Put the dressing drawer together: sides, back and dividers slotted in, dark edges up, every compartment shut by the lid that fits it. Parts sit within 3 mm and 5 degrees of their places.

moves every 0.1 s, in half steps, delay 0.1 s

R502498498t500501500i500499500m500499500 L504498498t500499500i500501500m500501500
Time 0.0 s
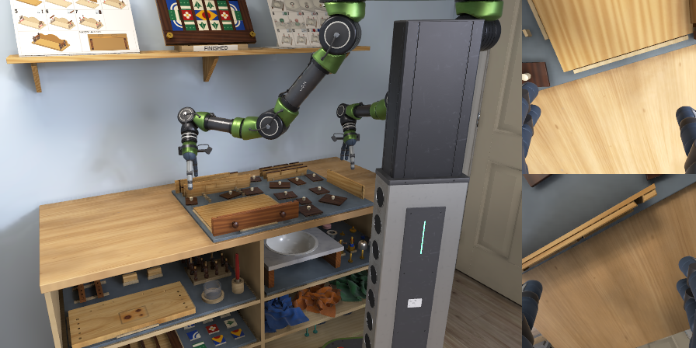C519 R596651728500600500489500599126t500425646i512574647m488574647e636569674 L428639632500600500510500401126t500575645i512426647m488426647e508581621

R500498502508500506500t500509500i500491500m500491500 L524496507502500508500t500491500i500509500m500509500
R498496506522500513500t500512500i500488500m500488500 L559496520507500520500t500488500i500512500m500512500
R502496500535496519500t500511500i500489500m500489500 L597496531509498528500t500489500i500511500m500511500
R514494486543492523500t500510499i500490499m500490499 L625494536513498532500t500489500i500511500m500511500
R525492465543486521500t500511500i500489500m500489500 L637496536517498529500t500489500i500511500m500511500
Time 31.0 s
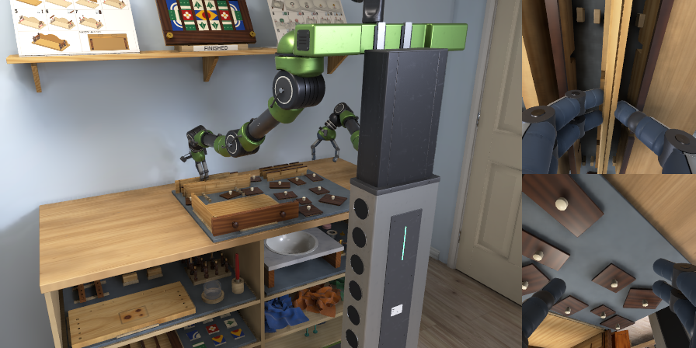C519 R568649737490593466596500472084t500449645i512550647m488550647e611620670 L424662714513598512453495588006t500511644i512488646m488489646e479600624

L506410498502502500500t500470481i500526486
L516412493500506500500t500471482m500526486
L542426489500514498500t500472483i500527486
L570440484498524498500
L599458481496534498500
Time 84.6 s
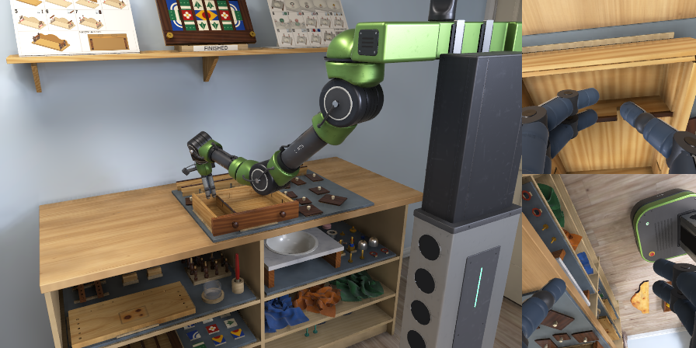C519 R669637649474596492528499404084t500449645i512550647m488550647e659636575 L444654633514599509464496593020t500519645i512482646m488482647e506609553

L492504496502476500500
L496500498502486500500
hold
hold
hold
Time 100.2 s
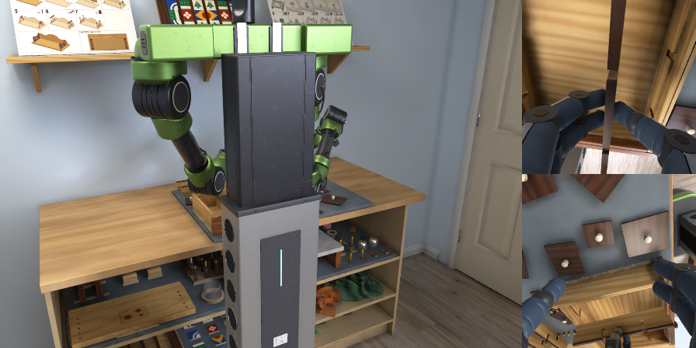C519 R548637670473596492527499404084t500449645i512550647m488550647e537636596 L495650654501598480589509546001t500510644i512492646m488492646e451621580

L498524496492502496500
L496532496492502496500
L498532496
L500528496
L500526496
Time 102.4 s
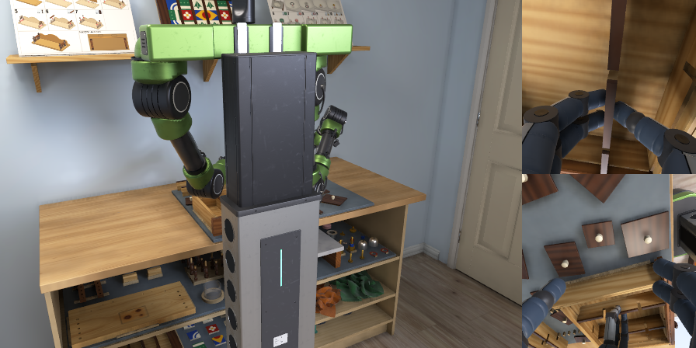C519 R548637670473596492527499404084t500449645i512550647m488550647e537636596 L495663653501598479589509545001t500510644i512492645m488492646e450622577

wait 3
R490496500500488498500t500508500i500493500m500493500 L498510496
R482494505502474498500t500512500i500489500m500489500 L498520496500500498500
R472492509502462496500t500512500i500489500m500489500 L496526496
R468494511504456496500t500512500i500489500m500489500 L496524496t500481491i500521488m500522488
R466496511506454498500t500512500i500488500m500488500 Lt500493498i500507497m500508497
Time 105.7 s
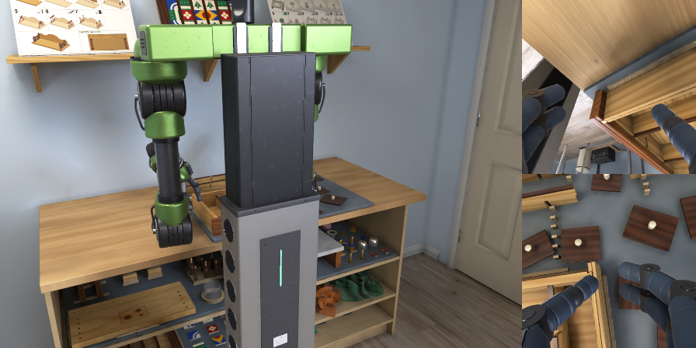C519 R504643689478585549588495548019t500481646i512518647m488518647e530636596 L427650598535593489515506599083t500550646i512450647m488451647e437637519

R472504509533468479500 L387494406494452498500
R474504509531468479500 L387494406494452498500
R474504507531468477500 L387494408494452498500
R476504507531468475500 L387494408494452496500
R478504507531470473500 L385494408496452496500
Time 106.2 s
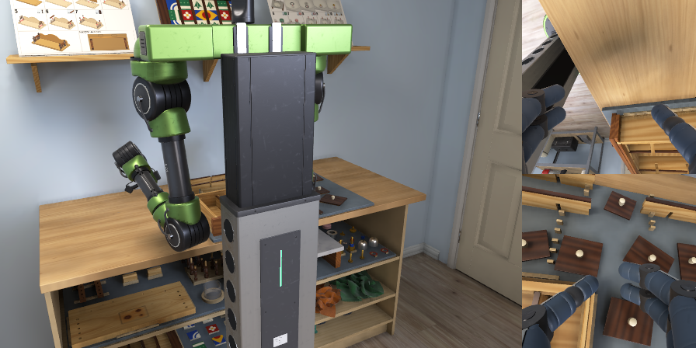C519 R499643692478576561574472561019t500481646i512518647m488518647e529637593 L406649582540592498484509598083t500550646i512450647m488451647e447636518

R478504507529470473500 L385494408498452496500
R480502505529468473500 L387496406502452498500
R480502505527468471500 L389496406504452498500
R482502505527468471500 L391498404504450500500
R482504505525468469500 L391498404506450500500
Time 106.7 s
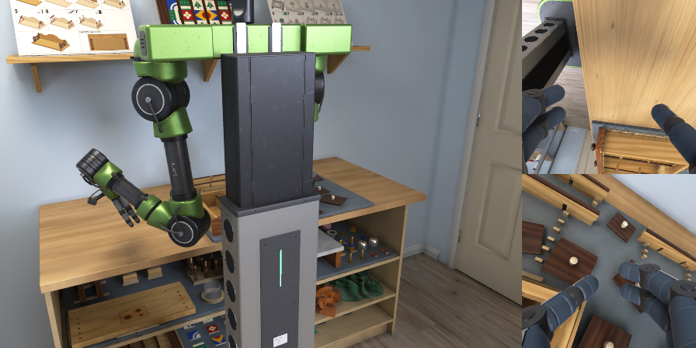C519 R495644694478567571551446567019t500481646i512518647m488518647e529637590 L384648564541590515451508587083t500550646i512450647m488451647e445637527

R482504505523468469500 L391498402506450502500
R484502505523468469500 L391498402508452504500
R484502505521468469500 L391498402508452506500
R486502504521468469500 L391500402508454506500
R486502506519468467500 L399502407506458504500
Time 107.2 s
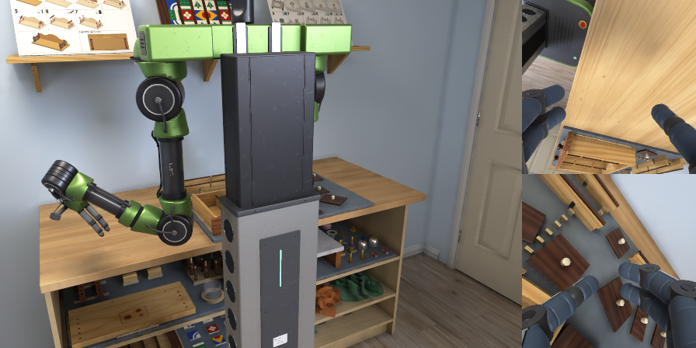C519 R491645695475561575522428565019t500481646i512518647m488518647e528637590 L362648545531589533424502565083t500550646i512450647m488451647e433637529

R486502506519466467500 L413504417504464504500
R486502506517466465500 L440504442502474502500
R486502506517466465500 L469502469500486502500
R486502506515466465500 L490500488
R486502506513466466500
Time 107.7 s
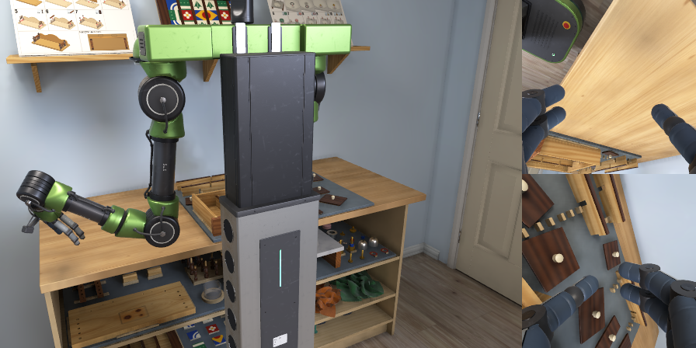C519 R488645697471558576488419557019t500481646i512518647m488518647e527637591 L350649534524589540414500551083t500550646i512450647m488451647e425637527

R486502506511466466500
R486500506511466466500
R486500506509466466500
R486500506509466464500
R484502507507466464500
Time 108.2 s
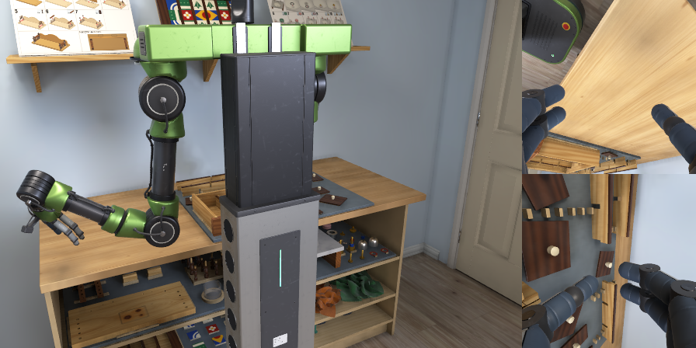C519 R485646698467560573455422544019t500481646i512518647m488518647e525637594 L350649534524589539414500551083t500550646i512450647m488451647e425637527

R484502507505466464500
R482502509501466464500
R484500509499466464500
R482500509499464464500
R484500509497466466500
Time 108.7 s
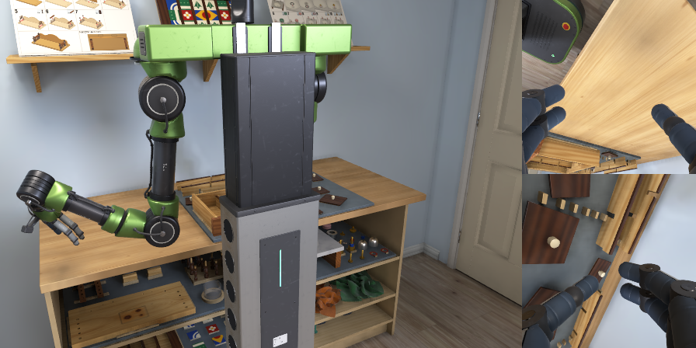C519 R481647700466568565428437528019t500481646i512518647m488518647e521635599 L350649534524589539414500551083t500550646i512450647m488451647e425637527

R488500506497476476500
hold
hold
hold
hold
hold
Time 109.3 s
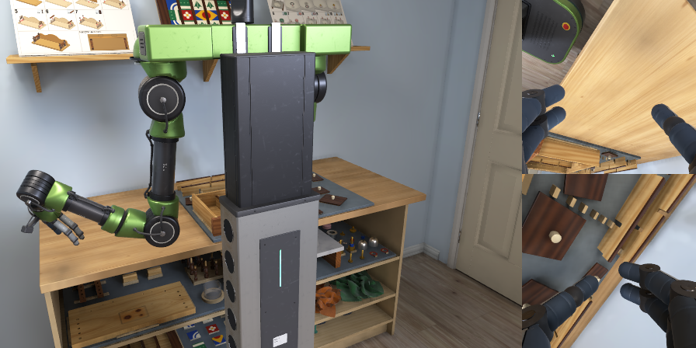C519 R479647701467572561419445521019t500481646i512518647m488518647e519635602 L350649534524589539414500551083t500550646i512450647m488451647e425637527

hold
L504500500
hold
L504500500
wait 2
R494500502498488488500
R486500506495478476500
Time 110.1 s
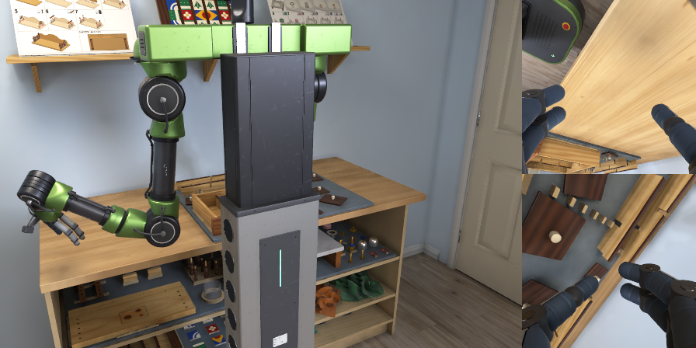C519 R479647701467573560418446520019t500481646i512518647m488518647e519635602 L350649534524589539414500551083t500550646i512450647m488451647e425637527

R480500511493468468500
R476502511491466466500
R476502511489464466500
R476502511489464466500
R474502513487464466500
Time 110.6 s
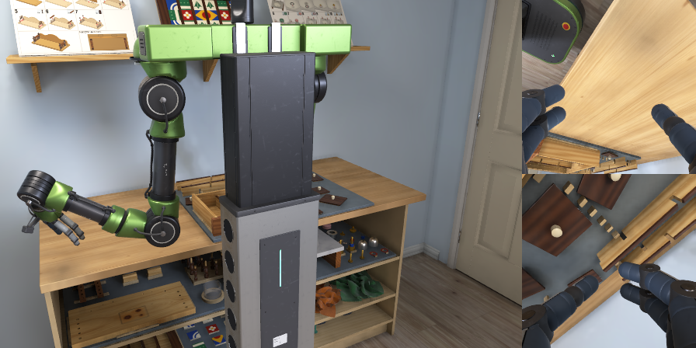C519 R474648703473584546405470500019t500481646i512518647m488518647e513632609 L350649534524589539414500551083t500550646i512450647m488451647e426637527

R474500515485466466500
R472502515483466469500
R470502515479466469500
R468504515477468471500
R466502515475468471500
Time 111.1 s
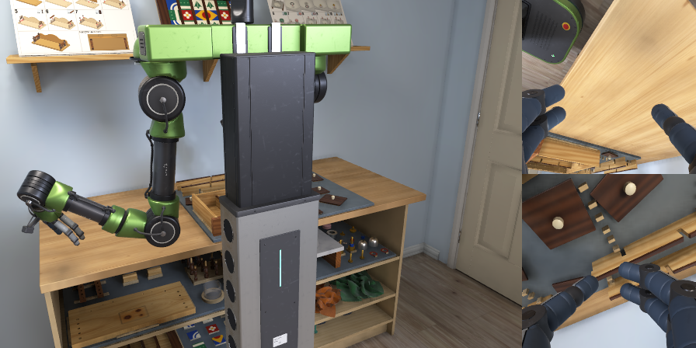C519 R468649706484595528403490479019t500481646i512518647m488518647e505626619 L350649534524589539414500551083t500550646i512450647m488451647e426637527

R467502517473470471500
R467502517471470473500
R467504519469472473500
R465504517467474475500
R465504519463478475500
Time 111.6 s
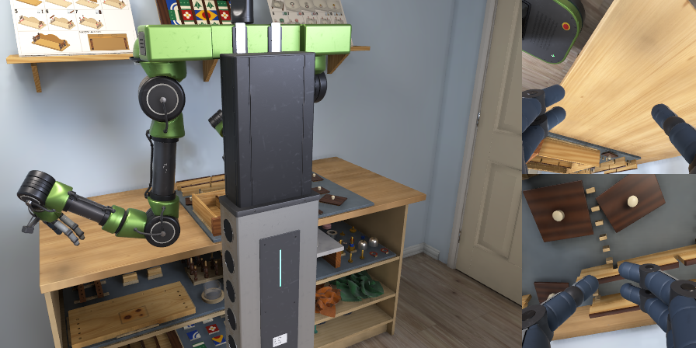C519 R461650709498600507408501462019t500481646i512518647m488518647e495616630 L350649534524589539414500551083t500550646i512450647m488451647e426637527

R465504519461480477500
R467504517465480479500
R468504515473476483500
R470504513482468489500
R470502513490458492500
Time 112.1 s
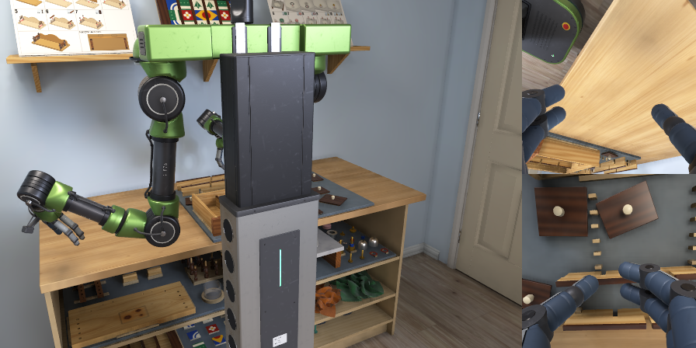C519 R454651712514598486416504447019t500481646i512518647m488518647e484600642 L350649535524589539414500551083t500550646i512450647m488451647e426637527

R468502511494452496500
R468504511498450498500
R468504513498450498500
R468504513498450498500
R468504513500450496500
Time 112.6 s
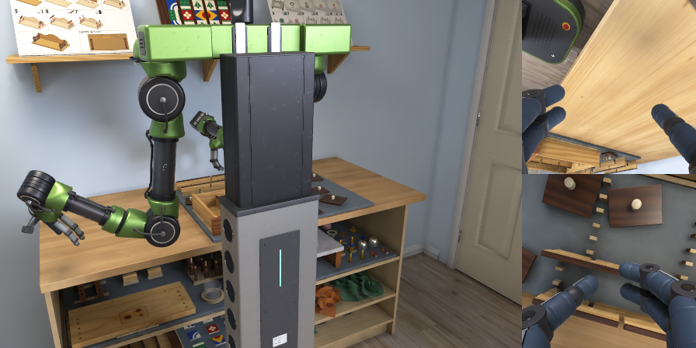C519 R447652715521597488439504421019t500481646i512518647m488518647e481597641 L350649534524589539414500551083t500550646i512450647m488451647e426637527

R470504513500450496500
R470504513500450496500
R470504511500450496500
R468504511500450496500
R470504511500450496500
